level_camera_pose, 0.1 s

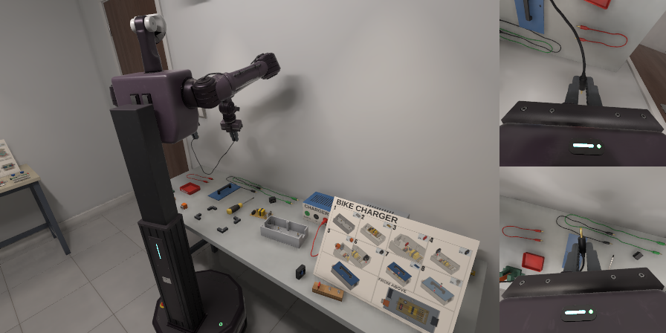R -128 487 1484, 9 94 32, 92 5 -39, 12. L -375 487 1591, 17 94 28, -87 0 49, 12. Base. Camera 1586, -4 41 91, 100 9 0
R468622621509594532592505461012 L406622648517594528413500549012 B500500500

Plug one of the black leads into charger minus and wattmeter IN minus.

R469622621509594533592505461000 L407622648516594529414500550000
